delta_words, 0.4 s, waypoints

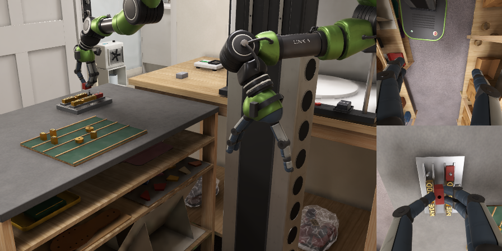R -412 438 1636, 0 100 -1, 85 0 -52, 13, tips 0 -15 144, 12 15 146, -12 14 146. L 161 394 846, 0 100 0, 73 0 -68, 126, tips 0 75 145, 12 -74 147, -12 -74 147. Base. Camera 533, 0 36 93, 100 0 0

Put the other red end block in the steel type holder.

R left 2 down 9 away 42 cw 3 close 13t500513494i500490496m500489495 L right 0 B500500500
